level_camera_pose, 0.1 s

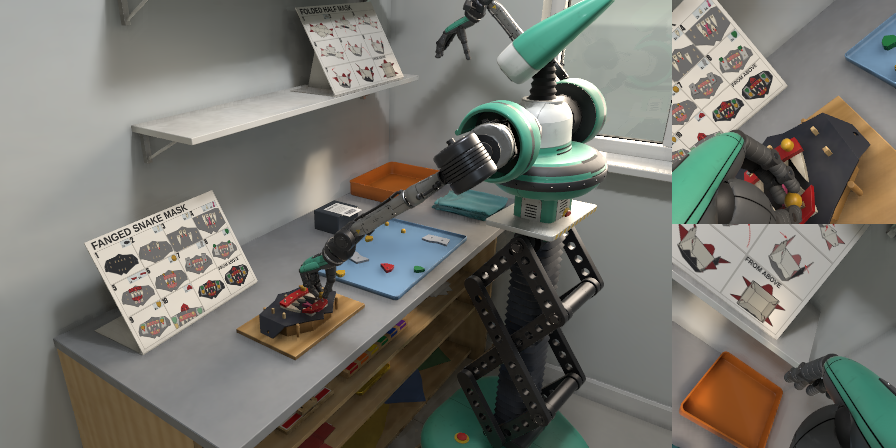R 404 258 2050, 0 100 0, -78 0 62, 96, tips 15 -12 123, 21 106 124, 4 106 125, -13 107 122, -28 104 102. L -54 735 1254, 0 100 2, 79 1 -61, 8, tips 15 -34 124, 24 -57 125, 6 -56 125, -10 -43 56, -22 -42 51. Base. Camera 827, -1 40 92, 100 2 0
R601564762500600500422500562096t500500500i500500500m500500500r500500500l500500500 L487684564500600502579501439008t500500500i500500500m500500500r500500500l500500500 B500500500

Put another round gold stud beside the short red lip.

L487684564500600502579501439000t501488496i498507497m499505498r500501500
